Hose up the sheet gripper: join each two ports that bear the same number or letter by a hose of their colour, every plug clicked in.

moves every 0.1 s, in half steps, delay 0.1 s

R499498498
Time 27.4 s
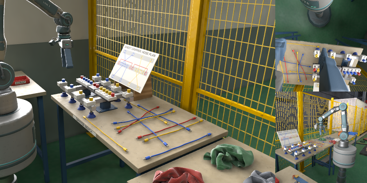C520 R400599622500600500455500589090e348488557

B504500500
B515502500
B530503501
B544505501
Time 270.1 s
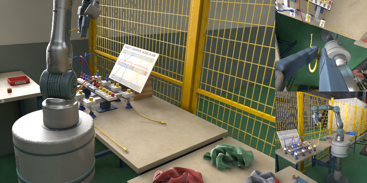C520 R421557630485596477567493426010e422492549

R485498486
hold
hold
hold
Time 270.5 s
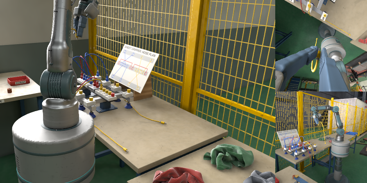C520 R418557628484594469575491434010e421493553

hold
hold
R498500497
hold
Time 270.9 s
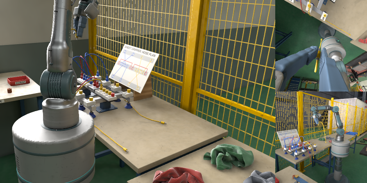C520 R418557628484594469574490434010e421493553

hold
hold
hold
hold
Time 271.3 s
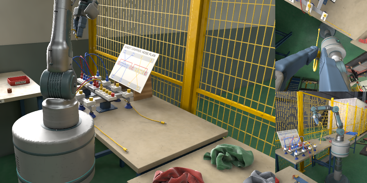C520 R417558628484594469574490434010e421493553

hold
R497540500496502505500
R494584502491502511500
R495622504487504517500
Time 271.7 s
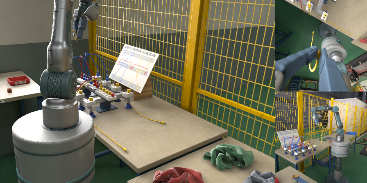C520 R417563628482593467574491434010e421493554

R497632507489504515500
R506638508489504513500
R518634514488504511500
R537628528489502508500
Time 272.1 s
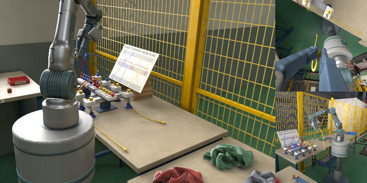C520 R417586630473588460574492433010e424498566

R555618542492502503500
R569602561500502497500
R575586577508504494500
R580574590511506492500
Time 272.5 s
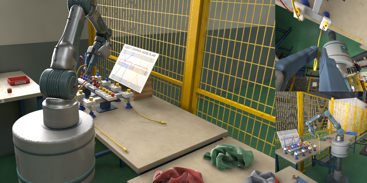C520 R429613641469584455573490432010e431511585

R582568596511506492500
R581568599510508493500
R576568596508510497500
R563566580506508498500
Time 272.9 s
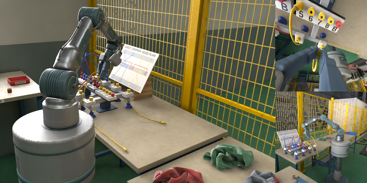C520 R445628660471587461569491428010e440529600

R547558562506506501500
R527548537
R513536518
R502518506
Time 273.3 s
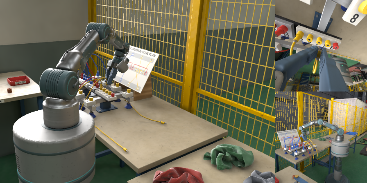C520 R453640672468588464566493425010e447548610

hold
hold
hold
hold
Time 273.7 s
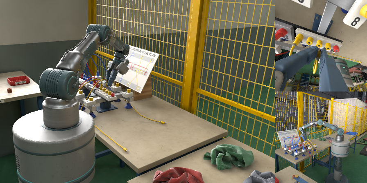C520 R454642673469588465566494425010e448550610

hold
R500496497
R500494497
hold
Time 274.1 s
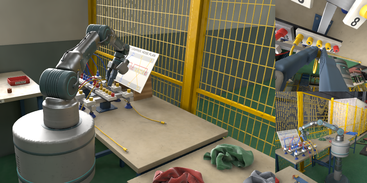C520 R454642673469588465566494425010e448550611

hold
hold
R496506495
R495514496
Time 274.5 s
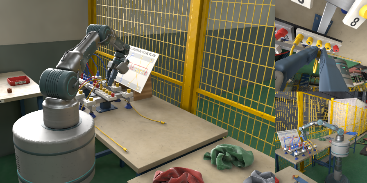C520 R454642673469588465566494425010e448550610

R495516496
R499512498
R500510497
R499508496
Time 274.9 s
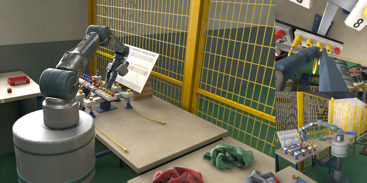C520 R453645673469588465566494425010e448551611

R499508496
R498508497
hold
hold
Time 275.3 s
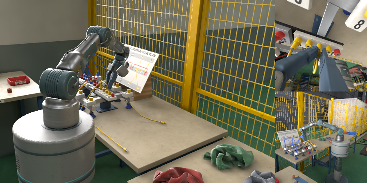C520 R454647673468588465566494425010e448553612

R498502494
hold
hold
R498506497
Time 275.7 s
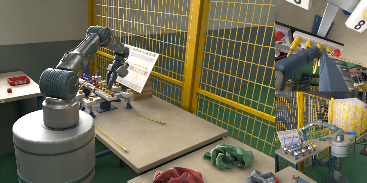C520 R454647673469588465566494425010e448553611

R498512497
R498518497
R498522497
R498526497
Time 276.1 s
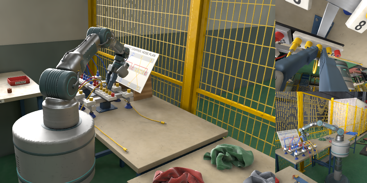C520 R454648673468588465566494425010e448554612

R498526497
R498522497
hold
hold
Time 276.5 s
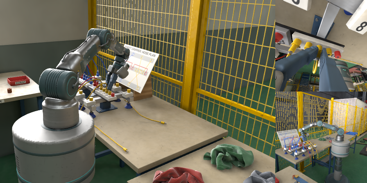C520 R454649673468588464566494426010e448556613

hold
R496512495
R498504494
R498496494
R496492495
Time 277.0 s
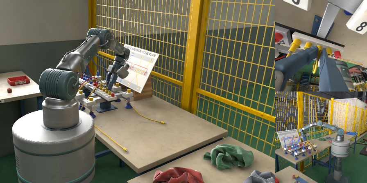C520 R454649673468588464566494425010e448555612

hold
hold
R498492494500500500510
hold
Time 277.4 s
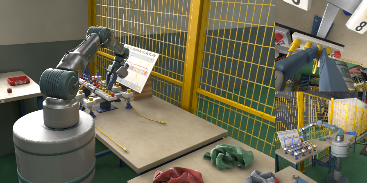C520 R454649673469588465566493425010e448553612

hold
R498494497
R500496497
R502496496
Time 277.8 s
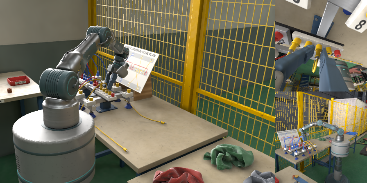C520 R453648673469588465566493425020e448553612

R508484501501500502504
R519464513
R541448502493506490500
R565444468475518469500
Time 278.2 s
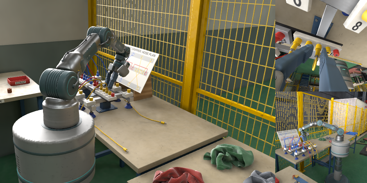C520 R455645674468588465566494425024e449554612

R578454427461532449500
R574474400457546440500
R562496381461552435500
R553512371470554431500
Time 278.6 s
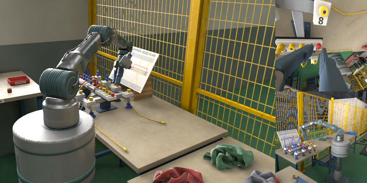C520 R469637664485586451544461419024e450550610

R546522366480550428500
R541530365491542430500
R539536366499536434500
R536538366507530438500
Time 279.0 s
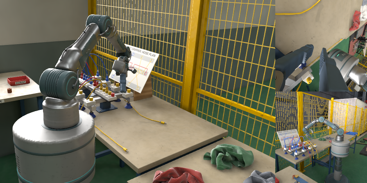C520 R480641638506580441490441420024e449536602

R534538365514526443500
R528536364517522448500
R522534363518520453500
R518532364521520458500
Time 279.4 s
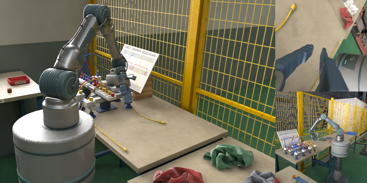C520 R487649612526579445454460421024e448523593

R511528361523522464500
R506524360525526470500
R499522368525526477500
R495518383523524484500
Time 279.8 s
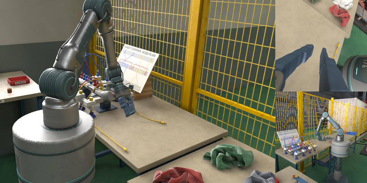C520 R491656585538579452434487426024e450516584

R493512414516518491500
R493504456
hold
hold
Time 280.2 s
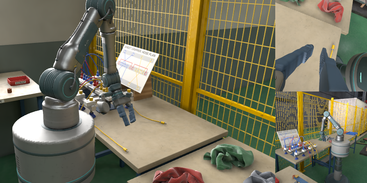C520 R490659567539581456425500434024e454513578

R499498498
hold
hold
R500498497
R502500496
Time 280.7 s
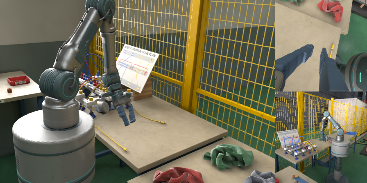C520 R490658568538581456425500434024e454513578

hold
hold
hold
B499499500
B491498500
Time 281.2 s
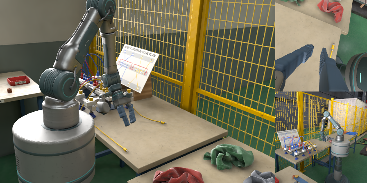C520 R490659567538581456425500434024e455513578

B476496500
B462493500
B458492500
B465493500
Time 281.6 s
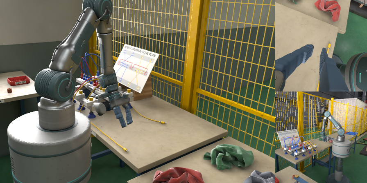C520 R484659563538581456425499434024e448513573

B481497500
hold
hold
hold
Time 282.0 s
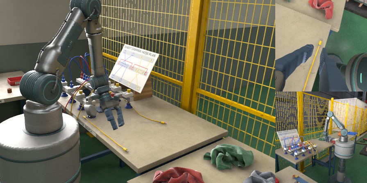C520 R476659557539581456425500434024e441514568

hold
hold
hold
hold
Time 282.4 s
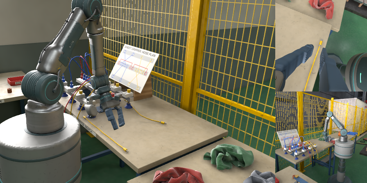C520 R476659557538581456425500434024e441513568

R515516469479504485500
R531536441459508470500
R543554432448504459500
R544556438449500453500
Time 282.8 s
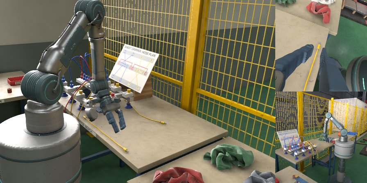C520 R479662551544571445423498436024e444522576

R529558455462498464500
R513556473478500479500
R503544488
R501532494498500497500
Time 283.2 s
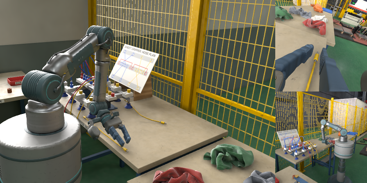C520 R486673543557543430423500437024e452552592

R500520497
R499514498
hold
hold
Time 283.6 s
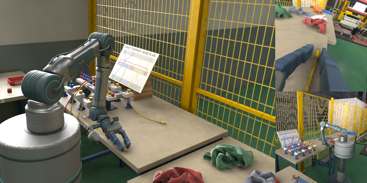C520 R486679542558540429422500437024e453559595

R505502496502502503500
R509500496504504502495
R511500495
hold
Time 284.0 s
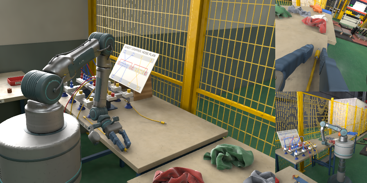C520 R487679542557541429422500438024e454558594

hold
R501500494500500500481
hold
hold
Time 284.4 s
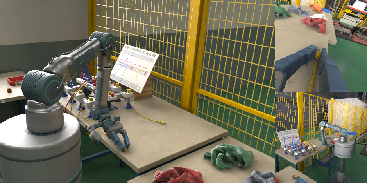C520 R487679542556541428421500438012e455557593

hold
R499498496
R499490498
R497478500
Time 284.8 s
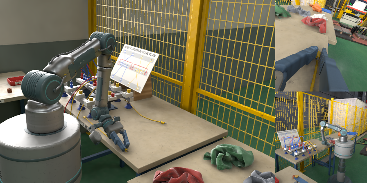C520 R487679542556541428421500438011e455557593

R494462505
R490454507
R492466506
R497484500
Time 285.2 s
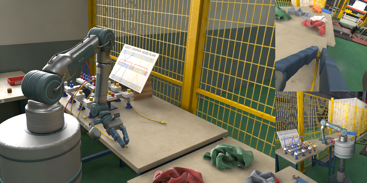C520 R487674543556542429421500438011e452551592

hold
R500498497
hold
hold
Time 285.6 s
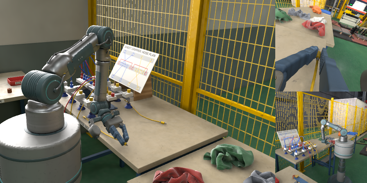C520 R486671544556541428421500438011e452549591

hold
R497498500
hold
hold
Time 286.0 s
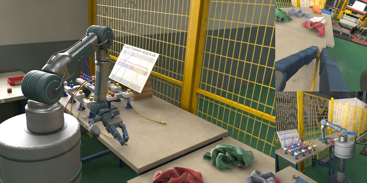C520 R486671544556541428421500438011e451549592

hold
R499456498499500498500
R497412502498500497500
R490376507494502495500
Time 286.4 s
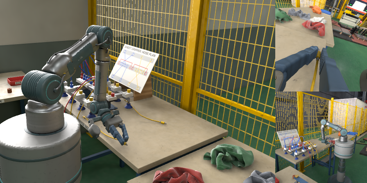C520 R486669544556541428421500438011e451547591

R487364512489504491500
R484356519485504489500
R482354520485504489500
R478354521485506489500
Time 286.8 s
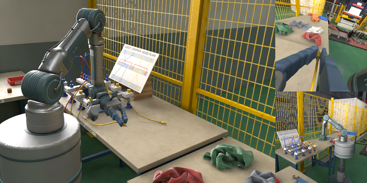C520 R484643547557535426421500439011e441527582

R476354522485506489500
R475356523486506491500
R473358524487506492500
R470358527491506494500
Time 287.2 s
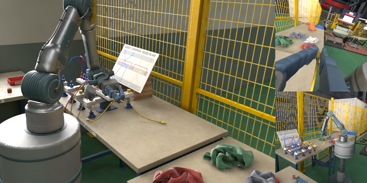C520 R480614552557525422419500441011e429510570

R465360530495506496500
R460366536503506500500
R453376544512506506500
R437396560530506518500
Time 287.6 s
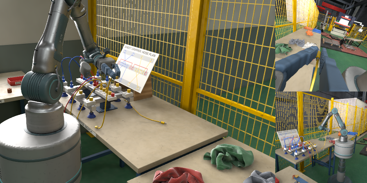C520 R474590557555522419417500444011e419499554

R422420576549506531500
R411444591565504542500
R406458602573502546500
R405466610575500547500
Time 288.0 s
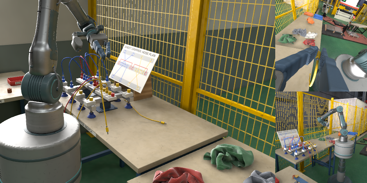C520 R458571573544555429415500447011e410491537

R402466614575498547500
R404464616573496543500
R404460616570496543500
R404458616568498543500
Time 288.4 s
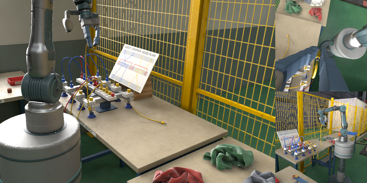C520 R439564596521592467416500446011e407489525

R404456616564498541500
R404458616560498538500
R402464617554496538500
R404482616545490529500
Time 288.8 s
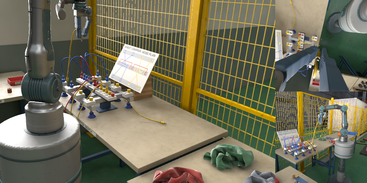C520 R420556619495600508417500445011e406488520

R408502613537486520500
R419520600529480506500
R436526583525478497500
R461518548516484496500
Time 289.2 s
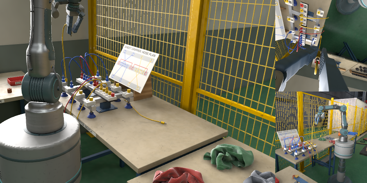C520 R404555639480594529421502439011e406489527

R484506516
R499498498503498500500
hold
hold
